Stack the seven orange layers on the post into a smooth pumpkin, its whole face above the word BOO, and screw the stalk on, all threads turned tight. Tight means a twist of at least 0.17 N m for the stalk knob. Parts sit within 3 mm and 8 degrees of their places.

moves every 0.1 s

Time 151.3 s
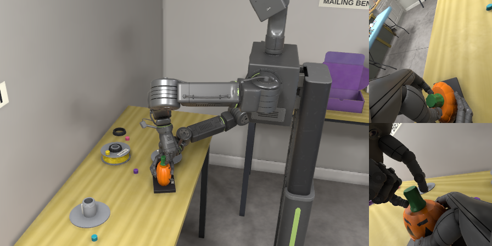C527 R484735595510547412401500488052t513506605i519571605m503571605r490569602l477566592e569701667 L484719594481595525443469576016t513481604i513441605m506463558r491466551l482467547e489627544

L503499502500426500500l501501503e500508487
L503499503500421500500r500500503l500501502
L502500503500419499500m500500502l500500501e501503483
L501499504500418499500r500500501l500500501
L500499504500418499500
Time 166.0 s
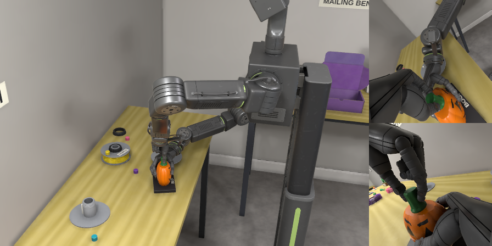C527 R484735595510547413401500488052t513506604i517571605m504570605r489568602l477566592e569701667 L484719594501600491506491401006t514472604i513446605m506462553r491465547l482465543e493619526

L500499501500524501500
L501499501501525500500
L502499500501526499500
L502499500500530500500
L502500500500543500500t499463478i509540474r500499500
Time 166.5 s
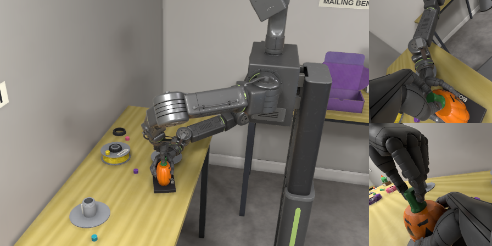C527 R484735595510547413401500488052t513506604i517570605m504570605r489568602l477566592e569700667 L484719595498600491473491404005t517472604i513447605m506462552r491464547l482465543e494629520

L502500500500557500500e496526518
L502500500500567500500
L502500500500572499500e491514541
L502500499500574500500e490506549
L502500499500573500500
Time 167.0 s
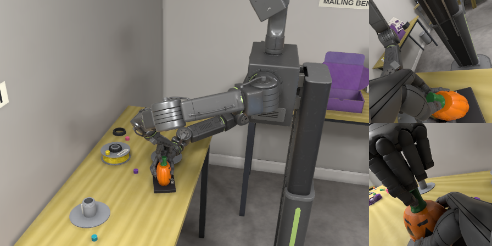C527 R484735595510547413401500488052t513506604i517571605m504570605r489568602l477566592e569701667 L484719595492600496411491455005t517472604i513446605m506462552r491464547l482465543e492637530

L502500499500566500500e493493549
L502500499499556500500t498464478i509541473e495489545
L501500498499544500500e497483537
L501500498499532500500
Lt495464479e499490520
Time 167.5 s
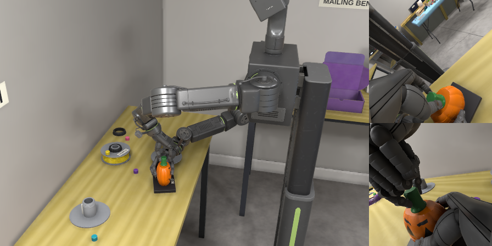C527 R484735595510547412401500488052t513506604i517571605m504570605r489568602l477566592e569701667 L484719595492600503404492525004t519471604i513446605m506462552r491464547l482465543e489634546

hold
hold
Lt493464478i509541472
L501500497500501501500
hold
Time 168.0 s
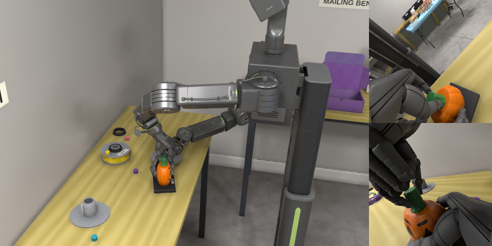C527 R484735595510547412401500489052t513506604i517571605m504570605r489568602l477566592e569701667 L484719595493600503406492533004t519471604i513446605m506462552r491464547l482465543e489632548

Lt492464479i508542472
L501499499500500500500
hold
hold
hold
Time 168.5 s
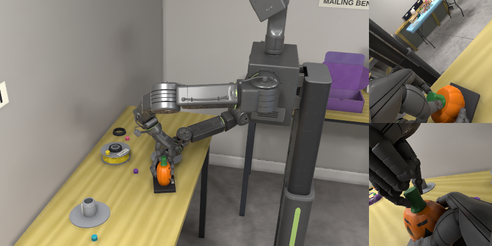C527 R484735595510547412401500489052t513506604i517571605m504570605r489568602l477566592e569701667 L484719595493600503406493533004t519471604i513446605m506462552r491464547l482465543e489632548

L501499499500500500500
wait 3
Rt499535493i500481497r500495499 Lt494467482i507538477
Lt495486495i503518494
Lt500501500i500499500
hold
Lt499501500i500498500
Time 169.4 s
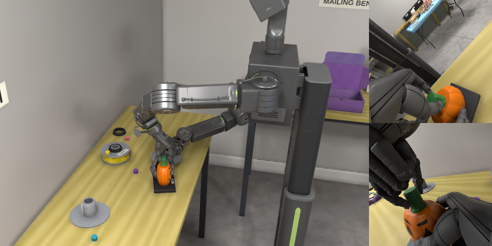C527 R484735595510547412401500488052t513506605i518570605m504570605r489568602l477566592e569701667 L484719595494600503406493533008t520474604i512444605m506462552r491464547l482465543e489632548

Lt499501500i500498500
L501500500t498504500i500496500
Lt495507500i500495500m500501504r500500503l500501501
Lt494506500i500497500m500502506r500502505l501502504
Li501500500m500501506r501503505l501503504
Lt497501500i500502500m500500505r500502504l501501505
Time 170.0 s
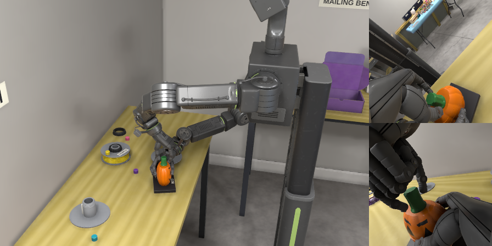C527 R484735595510547413401500488052t513506605i518570605m504570605r489568602l477566592e569701667 L484719595493600503406493533016t514481604i513440605m506464558r491466551l482467546e489632548

Lm500499504r500500503
Lr500500503
Ll500500502
hold
Lm499500501
hold
Rt499530495i500484498m500492499r501496499 L501499500t500502500i500498500
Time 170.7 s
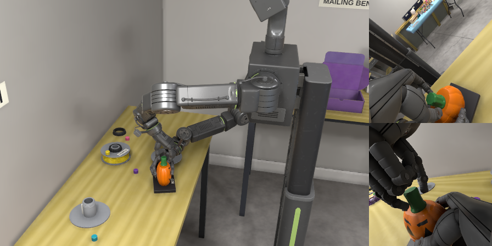C527 R484735595510547413401500488052t513506605i518570605m504570605r489568602l477566592e569701667 L484719595493600503406493533016t513481604i513441605m505463562r492466555l482467550e489632548

Rt499513500i500493500m500497500r500498500 L501493499500501501500t500507500i500492500
Rt500499500i500501500m500501500r500501500 L500486498499501502500t500511500i500488500
Rl500501500 L500477495
Rt499499500i500502500m500502500r500502500l500503500 L499470490i500495500e500475490
Rt499499500i500502500m500502500r500503500l500504500 L496470479e501469484
